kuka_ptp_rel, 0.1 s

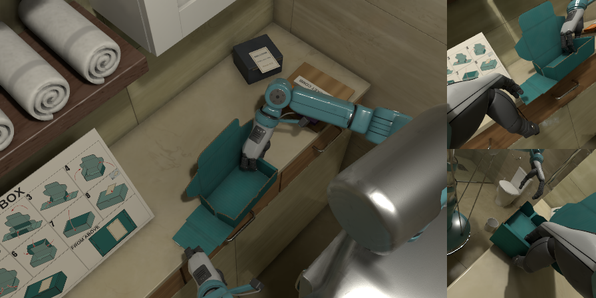R joints 42 25 -37 79 76 -83 -68, 470 -134 878, 0 3 -100, -9 100 3, 3, tips 16 36 124, 21 54 125, 5 54 125. L joints -19 13 -6 141 15 -66 15, 340 162 907, 14 -29 -95, -98 8 -17, 72, tips 15 -3 125, 21 -91 125, 5 -91 125. Torso joints 361. Base. Camera 30 366 2010, 40 -35 -84, -71 -71 -4

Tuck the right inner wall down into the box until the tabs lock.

R: PTP_REL {A1 0.11, A2 -0.12, A3 -0.08, A4 -0.16, A5 0.06, A6 -0.10, A7 -0.21}
R: GRIP(0.0)
R: SET_thumb({thumb_x -2.4, thumb_y -16.0, thumb_z 7.5})
R: SET_index({index_x 0.7, index_y 10.0, index_z 5.0})
R: SET_middle({middle_x 0.1, middle_y 6.5, middle_z 3.0})
L: GRIP(72.2)
